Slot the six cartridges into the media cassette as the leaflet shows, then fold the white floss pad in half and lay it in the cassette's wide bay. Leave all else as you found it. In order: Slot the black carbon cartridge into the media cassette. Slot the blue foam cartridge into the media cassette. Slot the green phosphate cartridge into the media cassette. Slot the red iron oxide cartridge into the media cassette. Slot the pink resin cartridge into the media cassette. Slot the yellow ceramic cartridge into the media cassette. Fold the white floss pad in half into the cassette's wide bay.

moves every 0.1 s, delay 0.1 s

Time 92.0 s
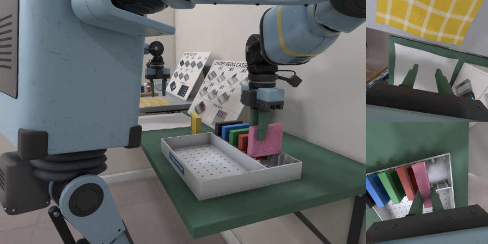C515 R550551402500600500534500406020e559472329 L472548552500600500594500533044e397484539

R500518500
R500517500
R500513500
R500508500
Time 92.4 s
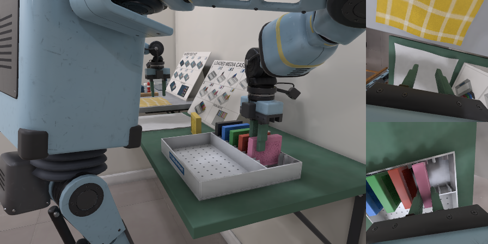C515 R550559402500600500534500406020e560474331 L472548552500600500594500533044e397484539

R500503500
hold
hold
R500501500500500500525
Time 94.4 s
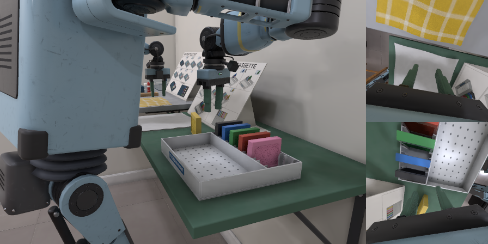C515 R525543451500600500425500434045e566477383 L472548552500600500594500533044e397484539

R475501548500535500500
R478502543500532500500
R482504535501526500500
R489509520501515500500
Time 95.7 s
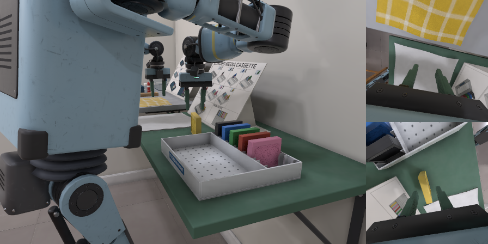C515 R514549475500600500401500486045e554485410 L472548552500600500594500533044e397484539

R502526504
R500524501
R500518500
R500510500
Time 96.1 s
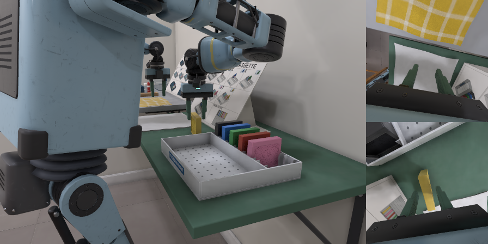C515 R515559477500600500401500483045e552490411 L472548552500600500594500533044e397484539

hold
hold
hold
R500500500500500500460
R500500500500500500460
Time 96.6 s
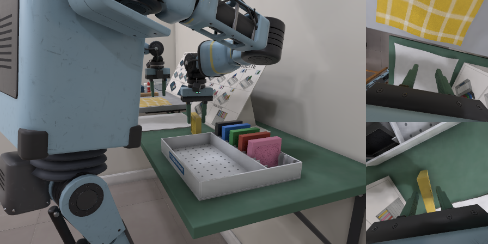C515 R515561477500600500401500483045e551491411 L472548552500600500594500533044e397484539

R500500500500500500460
hold
hold
hold
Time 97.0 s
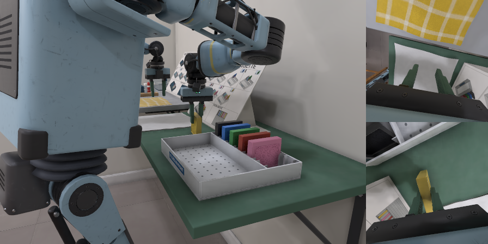C515 R515561477500600500401500483020e551491411 L472548552500600500594500533044e397484539

R500495500
R500486500
R500473500
R500461500
R502453496500498500500
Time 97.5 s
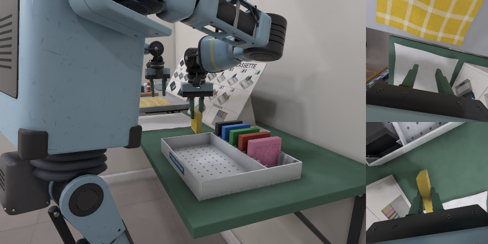C515 R515555477500600500401500483020e553488411 L472548552500600500594500533044e397484539

R505452489500494500500
R513462476499487500500
R521481461499476500500
R527495451500470500500e524490450
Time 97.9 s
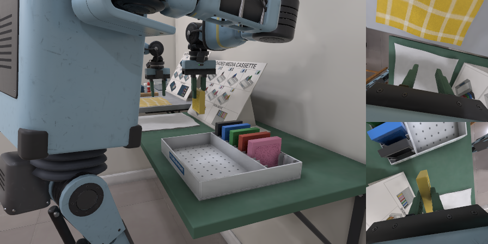C515 R518536472500600500404500473020e558478406 L472548552500600500594500533044e397484539

R529500448500468500500e521491444
R529500447500468500500e516493441
R528501447500469500500e512494439
R528502448499469500500e507494438
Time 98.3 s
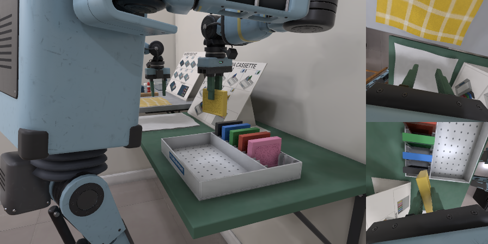C515 R530534450500600501427501432020e567474382 L472547552500600500594500533044e397484539

R529501448499469500500e501494437
R529500448500468500500e495493437
R528502448500468500500e490493436
R529501448500469499500
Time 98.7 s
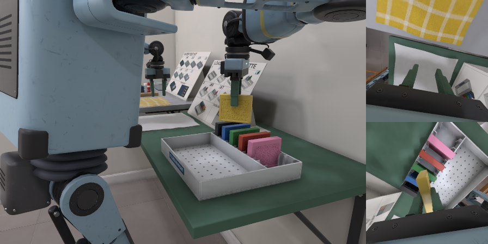C515 R542535426500600500467500406020e567471354 L472548552500600500594500533044e397484539

R529500448500469499500
R527501451499470500500
R524500456499473500500
R518502467500480500500
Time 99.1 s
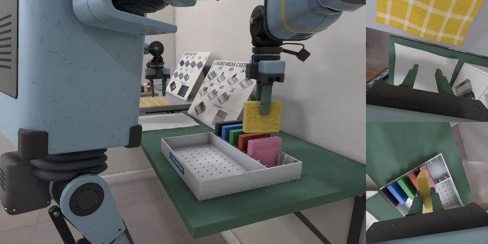C515 R554535403500600500513501401020e558468327 L472548552500600500594500533044e397484539

R510507481500488500500
R505508492499494499500
R502505498
R500502500500499500500
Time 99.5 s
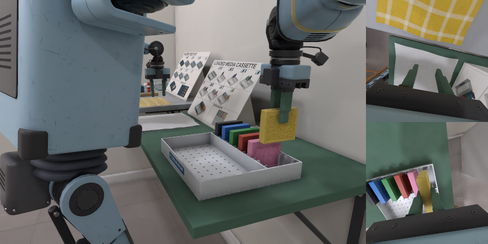C515 R559537393500600500533500406020e552468318 L472548552500600500594500533044e397484539

R500501500
hold
hold
hold
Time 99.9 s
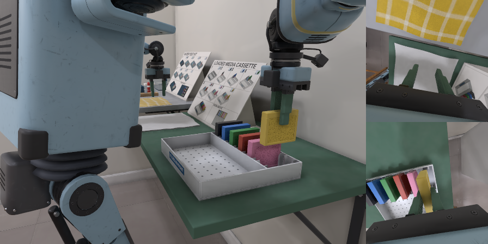C515 R560538393500600500535500406020e552468318 L472548552500600500594500533044e397484539

R500508500
R500518500
R499523500
R499523500
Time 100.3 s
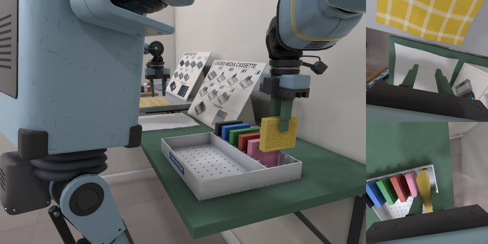C515 R560542393500600500535500406020e553469318 L472548552500600500594500533044e397484539

R500518500
R500513500
R500513500
R500516500
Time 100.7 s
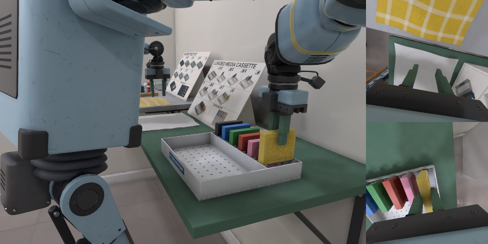C515 R559551393500600500535500406020e554471320 L472548552500600500594500533044e397484539

R500517500
R500517500
R500513500
R500508501
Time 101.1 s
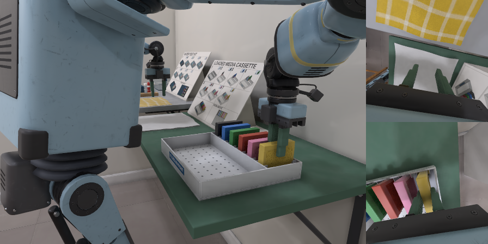C515 R559559393500600500535500406020e555473322 L472548552500600500594500533044e397484539

hold
hold
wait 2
R500501500501500500524
R500499500
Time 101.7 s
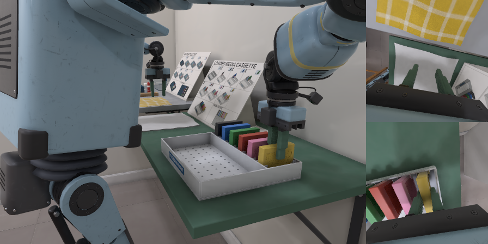C515 R559560393500600499535500406020e555473323 L472548552500600500594500533044e397484539

R500492500
R500482500
R498469502
R495461507500502500500
